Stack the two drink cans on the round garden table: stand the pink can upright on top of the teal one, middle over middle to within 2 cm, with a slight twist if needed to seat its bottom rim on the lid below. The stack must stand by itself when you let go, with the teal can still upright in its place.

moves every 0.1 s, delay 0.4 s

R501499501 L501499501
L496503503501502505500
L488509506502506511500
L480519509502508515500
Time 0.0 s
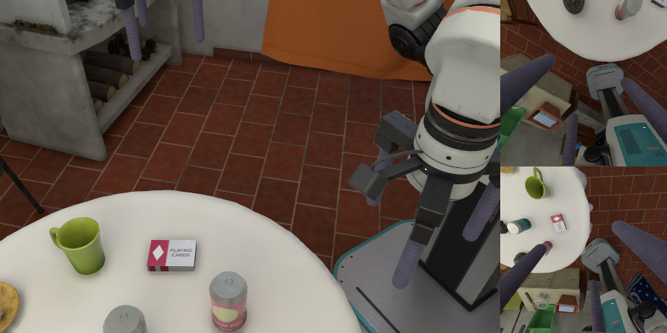C544 R469603429500600500445500584116e557549474 L554611331500600500445500584116e653556333

L472528513503508517500
L468534515503508517500e499526475
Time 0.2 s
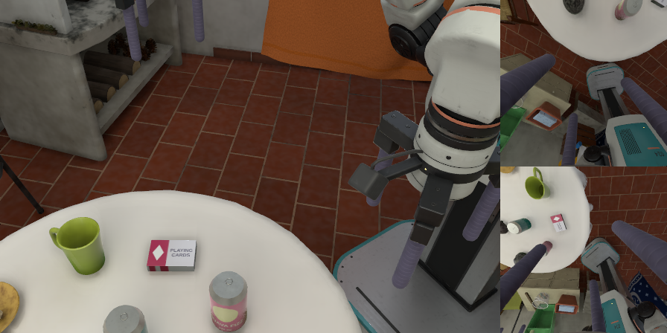C544 R469602429500600500445500584116e557549474 L554611331500600500445500584116e653556333

L467536516503508518500e497528475
L467538517503508518500e496528477
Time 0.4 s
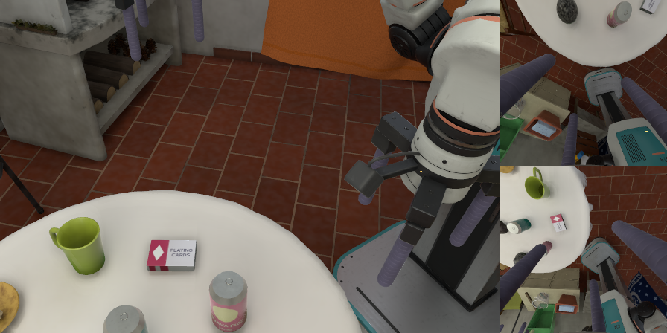C544 R469603429500600500445500584116e557549474 L551613333492600502449495586116e655558330

L469538516503508518500e495529479
L471539515503508518500e494531480
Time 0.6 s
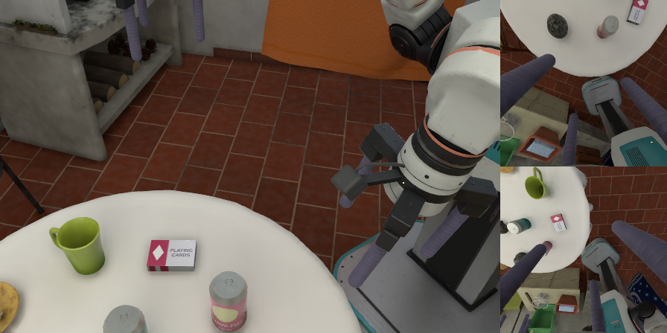C544 R469602429500600500445500584116e557549474 L543621336478597505457485589116e656562325

L472540515503508518500e492533481
L473540515503508518500e491534482
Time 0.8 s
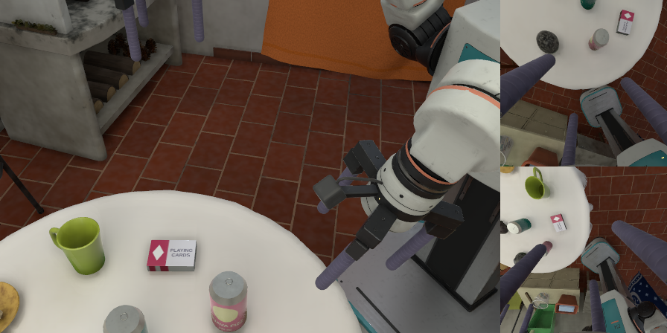C544 R469603429500600500445500584116e557549474 L538628339469595508463480591116e656568320

L474540514503508518500e489534484
L477537512503508517500e490536485
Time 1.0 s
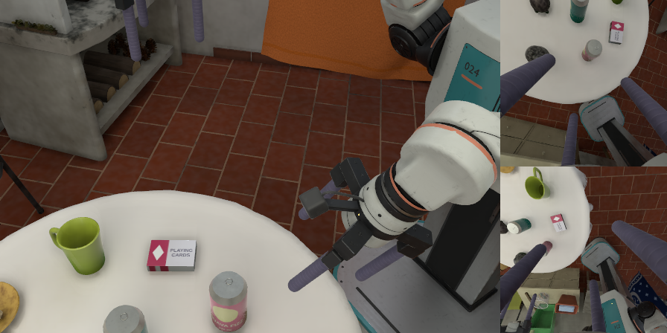C544 R469603429500600500445500584116e557549474 L529638343455588514474473593116e654574316

L482531510503507515500e493536486
L488521507502504511500
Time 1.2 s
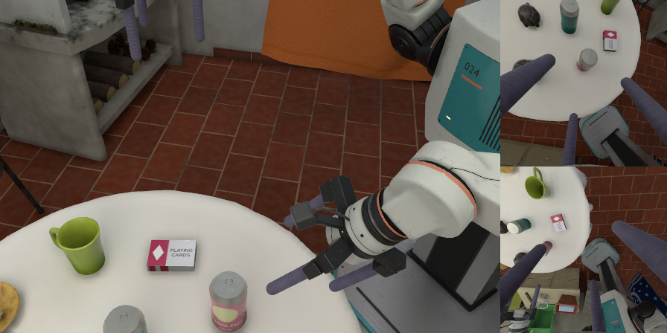C544 R469602429500600500445500584116e557549474 L523648346445582519484468593116e653580312

L494513504501502506500
L498506503
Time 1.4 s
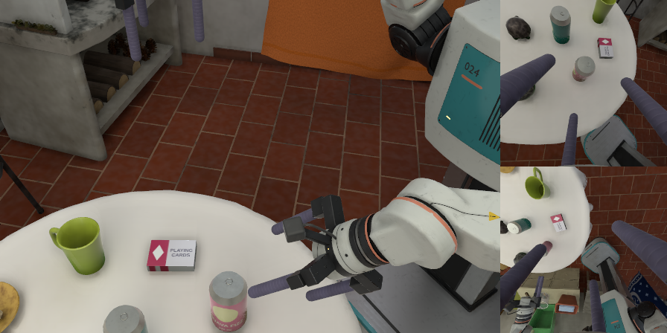C544 R469602429500600500445500584116e557549474 L518654348439576523491465593116e651587308

hold
hold
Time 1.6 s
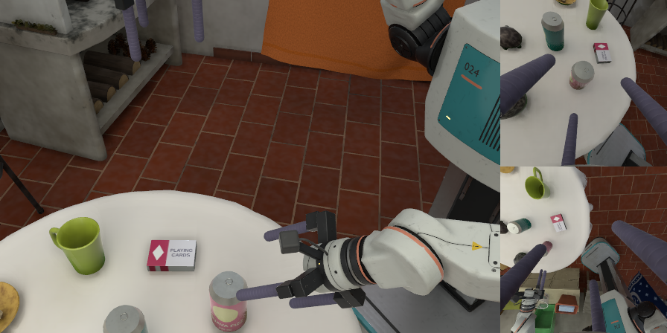C544 R469603429500600500445500584116e557549474 L513663351431567529502462593116e649595305

hold
hold
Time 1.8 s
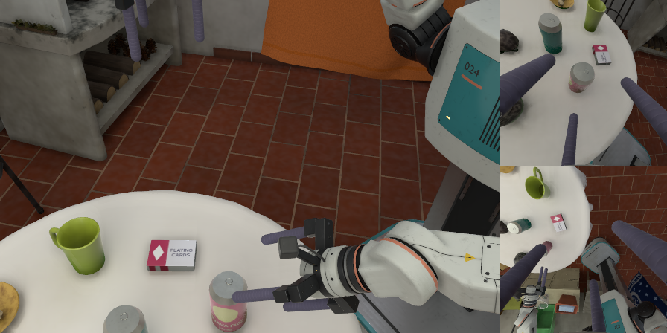C544 R469602429500600500445500584116e557549474 L512665351430564530504462592116e648597305

hold
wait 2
L495505504
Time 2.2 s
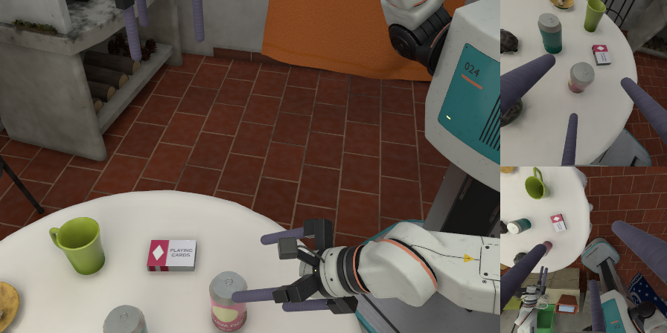C544 R469603429500600500445500584116e557549474 L512665351429564530504462592116e648598305

L487513508
L477522512
L470528514
L467530515
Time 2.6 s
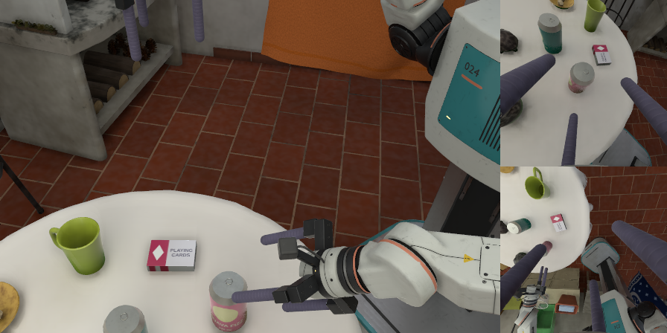C544 R469603429500600500445500584116e557549474 L512665351429564530504462592116e648598305

L468528514e460520513
L476522511e469518511
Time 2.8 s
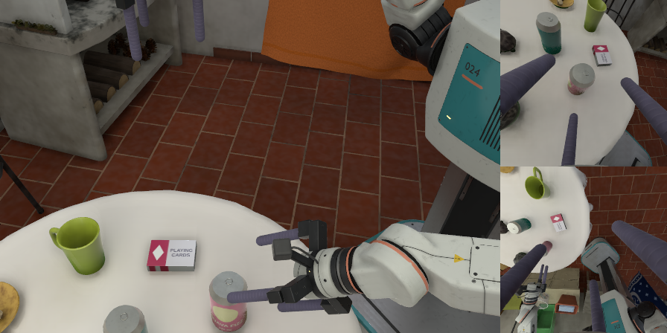C544 R469602429500600500445500584116e557549474 L509668353429564530504462592116e644598306

L485514508e480512508
L494505504e488507505
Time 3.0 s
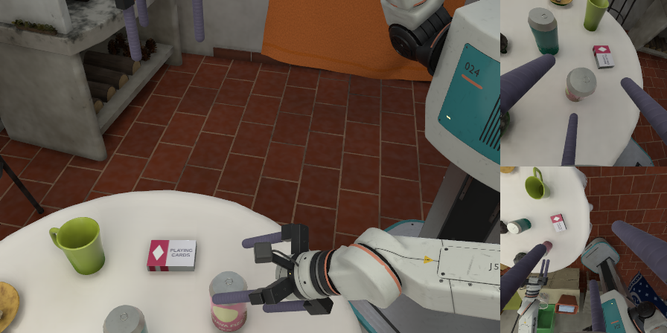C544 R469603429500600500445500584116e557549474 L502675356430565530504462592116e635599308

hold
R502499500
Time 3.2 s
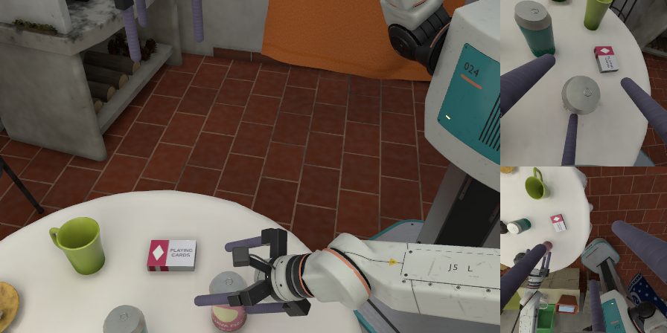C544 R469603429500600500445500584116e557549474 L495681359430565530504462592116e627603311

L501499500500500500460
L501499500500500500460
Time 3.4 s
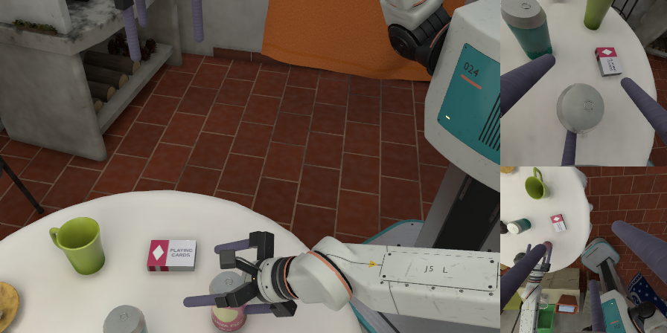C544 R469603429500600500445500584116e557549474 L491685361430565530504462592116e622605313

L501499501500500500460
hold
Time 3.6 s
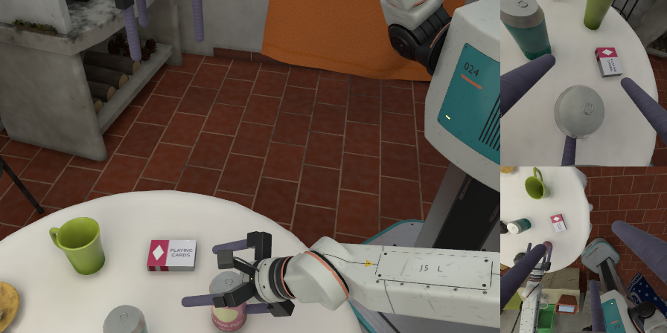C544 R469603429500600500445500584116e557549474 L490686361430564530504462592116e622605314

hold
hold
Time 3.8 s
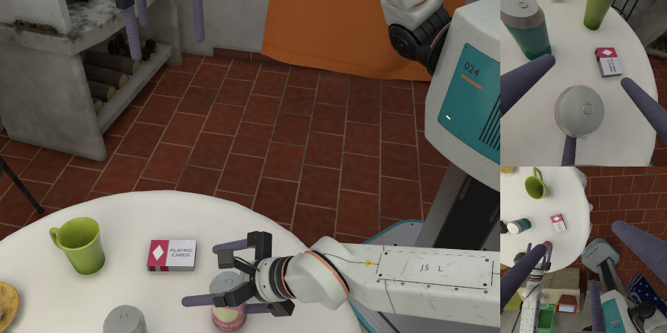C544 R469602429500600500445500584116e557549474 L490685361430564530504462592116e622605313

L501499500500500500460
L501499500500500500479
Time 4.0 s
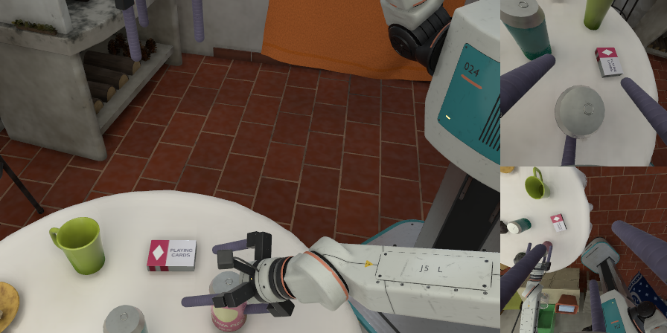C544 R469603429500600500445500584116e557549474 L490686361430564530504462592116e622605313

hold
hold
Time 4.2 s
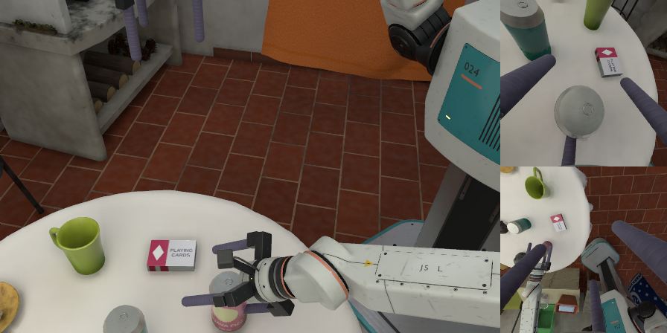C544 R469603429500600500445500584116e557549474 L490685361430565530504462592107e622605314

L501489501500499500500
L501478501
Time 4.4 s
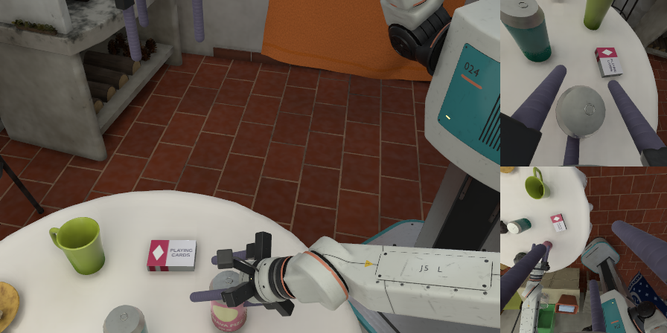C544 R469603429500600500445500584116e557549474 L490685361430565530504462592076e622606313

L501464500500497501500
L501455499500494501500e506470508
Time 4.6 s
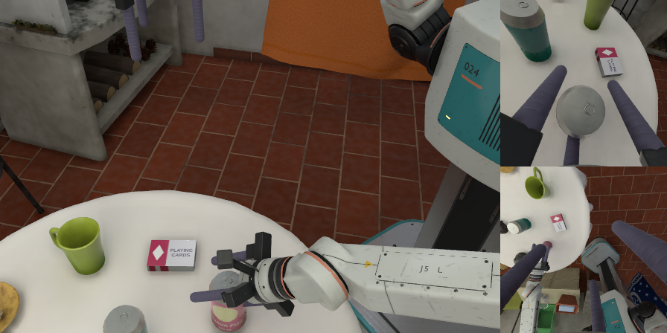C544 R469603429500600500445500584116e557549474 L490685361430565530504462592076e622606313

L499449499500493500500
L495450496500492499500
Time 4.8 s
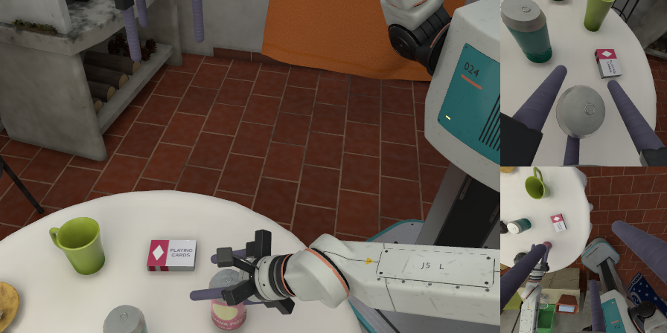C544 R469603429500600500445500584116e557549474 L490682361429564529503462592075e622604314

L484455492500491500500
L473463487500491500500e485490515
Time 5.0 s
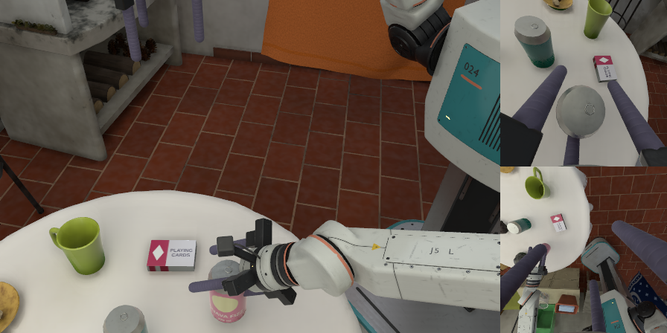C544 R469603429500600500445500584116e557549474 L490677361429564528502461592075e623599315

L464474482500491500500e475502515
L458486479500490500500e467509519
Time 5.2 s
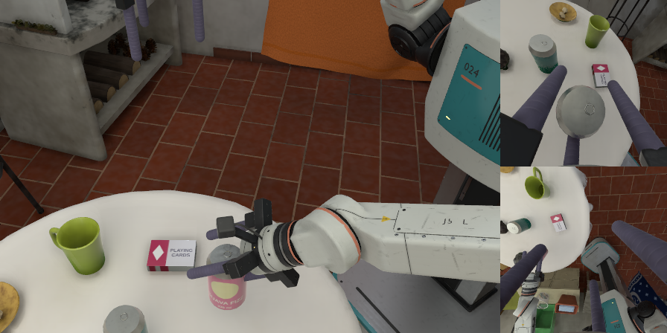C544 R469602429500600500445500584116e557549474 L490663360427564523496461592075e625591317

L455494479499490500500e463516522
L455497479499491501500e461521523
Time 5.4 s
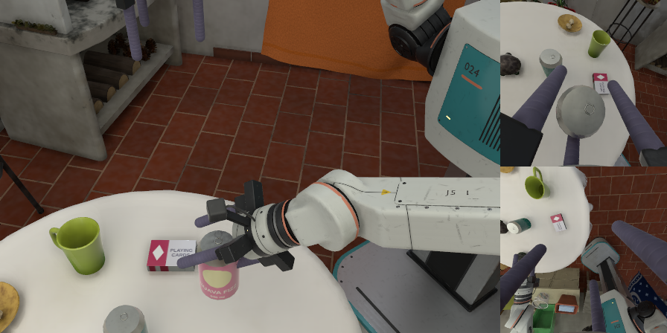C544 R469602429500600500445500584116e557549474 L487655358426564519491461592075e625585321

L459500481499492501500e464524523
L464502482500493501500
